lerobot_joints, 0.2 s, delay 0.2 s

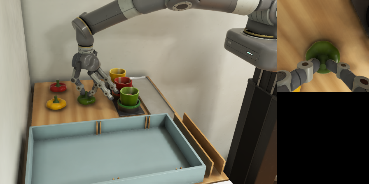R joints -12 79 -55 71 46 73 145, 702 -200 52, 0 0 -100, -82 57 0, 9, tips 0 -18 176, 30 125 157, 0 15 179, -30 125 157. Torso joints 882. Camera 835 862 596, -29 -84 -45, -95 29 7
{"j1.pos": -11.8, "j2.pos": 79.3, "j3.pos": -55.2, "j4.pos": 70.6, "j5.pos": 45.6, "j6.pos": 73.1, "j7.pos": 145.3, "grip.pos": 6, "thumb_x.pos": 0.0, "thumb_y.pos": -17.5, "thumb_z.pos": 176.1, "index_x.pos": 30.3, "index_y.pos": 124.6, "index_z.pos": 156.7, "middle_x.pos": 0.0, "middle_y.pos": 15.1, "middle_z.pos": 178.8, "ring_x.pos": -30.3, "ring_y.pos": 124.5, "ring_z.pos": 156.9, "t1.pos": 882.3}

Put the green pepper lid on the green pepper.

{"j1.pos": -12.5, "j2.pos": 76.8, "j3.pos": -55.9, "j4.pos": 72.3, "j5.pos": 43.7, "j6.pos": 74.4, "j7.pos": 144.2, "grip.pos": 0, "thumb_x.pos": 0.0, "thumb_y.pos": -11.8, "thumb_z.pos": 173.9, "index_x.pos": 30.3, "index_y.pos": 117.5, "index_z.pos": 162.8, "middle_x.pos": 0.0, "middle_y.pos": 7.1, "middle_z.pos": 174.8, "ring_x.pos": -30.3, "ring_y.pos": 115.2, "ring_z.pos": 164.0, "t1.pos": 882.4}
